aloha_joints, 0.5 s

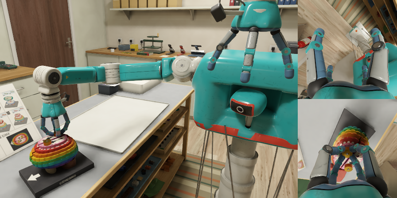R joints 31 79 -16 72 -101 100 116, 420 -623 156, -1 -1 -100, 52 85 -1, 18, tips 0 -16 121, 16 0 121, 0 16 122, -16 0 121. L joints 123 19 -62 55 -69 114 -20, 418 -18 457, 0 0 -100, 0 -100 0, 126, tips 0 73 123, 73 0 123, 0 -73 123, -73 0 123. Torso joints 415. Base. Camera 895 -7 550, -84 -42 -35, -45 89 1
[2.152, 0.338, -1.083, 0.958, -1.199, 1.992, -0.344, 1.00, 0.000, 0.073, 0.123, 0.073, 0.000, 0.123, 0.000, -0.073, 0.123, -0.073, 0.000, 0.123, 0.549, 1.385, -0.272, 1.264, -1.760, 1.751, 2.025, 0.15, 0.000, -0.016, 0.121, 0.016, 0.000, 0.121, 0.000, 0.016, 0.122, -0.016, 0.000, 0.121, 0.415, 0.000, 0.000, 0.000]

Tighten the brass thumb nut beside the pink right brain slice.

[2.152, 0.337, -1.083, 0.955, -1.199, 1.992, -0.345, 1.00, 0.000, 0.073, 0.123, 0.073, 0.000, 0.123, 0.000, -0.073, 0.123, -0.073, 0.000, 0.123, 0.538, 1.350, -0.209, 1.256, -1.808, 1.787, 2.925, 0.17, 0.000, -0.019, 0.122, 0.019, 0.000, 0.122, 0.000, 0.018, 0.122, -0.019, 0.000, 0.121, 0.415, 0.000, 0.000, 0.000]
